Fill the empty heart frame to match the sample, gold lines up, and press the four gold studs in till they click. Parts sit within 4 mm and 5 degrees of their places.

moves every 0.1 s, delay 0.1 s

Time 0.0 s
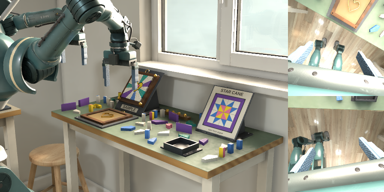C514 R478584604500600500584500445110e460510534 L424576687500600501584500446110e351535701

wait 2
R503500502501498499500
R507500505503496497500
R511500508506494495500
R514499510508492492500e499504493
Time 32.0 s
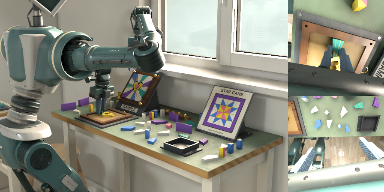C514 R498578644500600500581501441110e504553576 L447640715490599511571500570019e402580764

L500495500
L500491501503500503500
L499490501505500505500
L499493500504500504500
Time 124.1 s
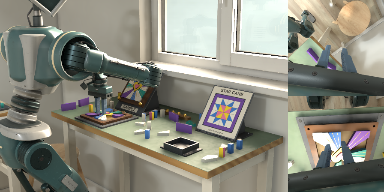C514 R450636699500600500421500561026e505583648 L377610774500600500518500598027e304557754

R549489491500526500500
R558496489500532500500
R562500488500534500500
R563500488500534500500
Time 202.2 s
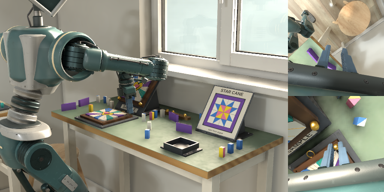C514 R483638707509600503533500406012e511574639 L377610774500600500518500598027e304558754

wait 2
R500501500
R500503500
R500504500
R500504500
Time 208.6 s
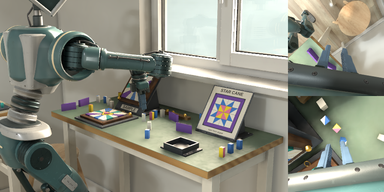C514 R498631700510599503533500406022e515568626 L377610774500600500518500598027e304557754

R557500523
R550500534500500500500
R538502535
R526505530
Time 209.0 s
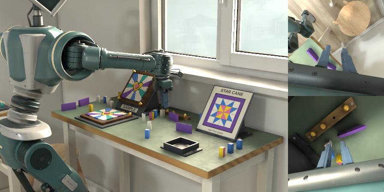C514 R526631708509600503533500405022e514568632 L377610774500600500518500598027e304557754

R513508519
R505509509
R501506503
hold
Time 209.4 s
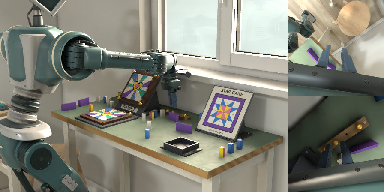C514 R534634716509600503533500405022e511569642 L377610774500600500518500598027e304557754

hold
hold
R500505500
R499509500
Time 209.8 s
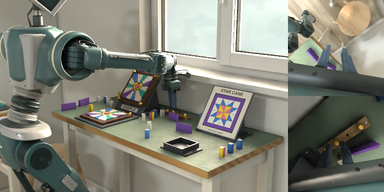C514 R534634716509600503533500406022e511570642 L377610774500600500518500598027e304557754

R499513500
R500514500
R500512500
R500508500
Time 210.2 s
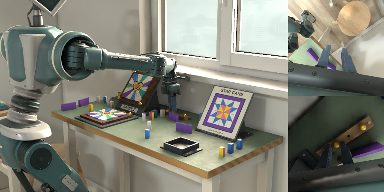C514 R534639716509600503533500405022e511572643 L377610774500600500518500598027e304557754

hold
R500501500
R500500500500500500477
hold
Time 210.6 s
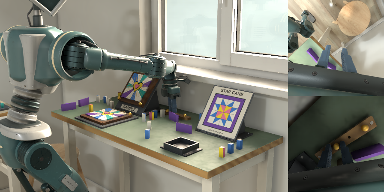C514 R534641716509600503533500405022e510573643 L377610774500600500518500598027e304557754

hold
hold
hold
hold
R500494500
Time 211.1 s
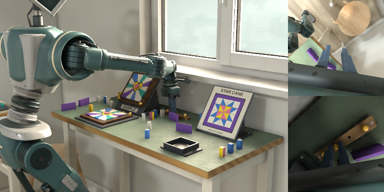C514 R534641716509600503533500405012e510573643 L377610774500600500518500598027e304557754

R499486499
R494478495500498500500
R487474488500496500500
R475477479500493500500
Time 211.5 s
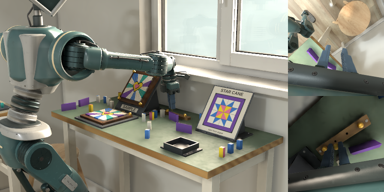C514 R532634715509599504535500406012e511570641 L377610774500600500518500598027e304557754

R464483472499490500500
R454491468499488501500
R448497469499487501500
R444501475500486501500
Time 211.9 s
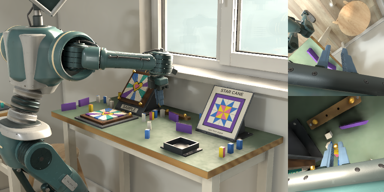C514 R515628703509599505549500413012e515567628 L377610774500600500518500598027e304557754

R441501482500486501500
R440500494499487501500
R439501506499487501500e497502527
R443501520499486501500e493502542
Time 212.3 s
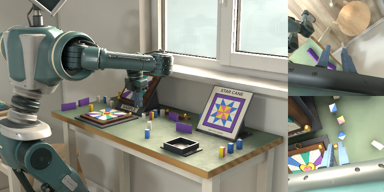C514 R490628698508599507565500424012e515567624 L377610774500600500518500598027e304557754

R448500532500486500500e487501553
R455500542500486500500e482504555
R461500548500486500500e477502555
R467501551501487501500e474502550
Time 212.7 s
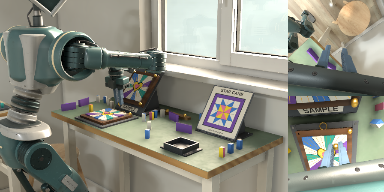C514 R468628713506600507580499440012e510568646 L377610774500600500518500598027e304557754

R472503551501488500500
R479511544501489500500
R486518533501492500500
R494519519501496500500
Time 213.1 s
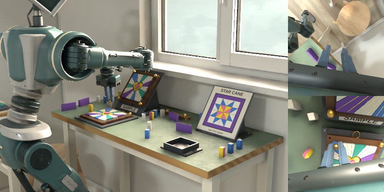C514 R458631733505600508589500454012e498570666 L377610774500600500518500598027e304557754

R498515508501498500500
R500508503
R500503501
hold
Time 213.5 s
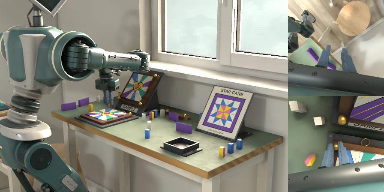C514 R456636737505599509590500456012e494573669 L377610774500600500518500598027e304557754

hold
R500501499
R499502498
R499503499
R499503500
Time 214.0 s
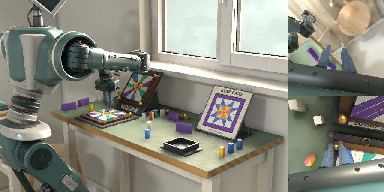C514 R456637736505599509590500457012e494573669 L377610774500600500518500598027e304557754

R500503500
R500503500
R500503500
R500504500
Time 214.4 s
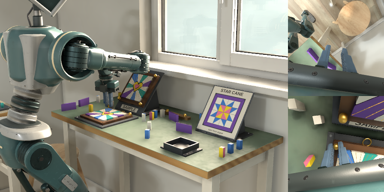C514 R456638736505599509590500456012e494574669 L377610774500600500518500598027e304557754

R500503500
R500502500
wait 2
R500503500
R500506500
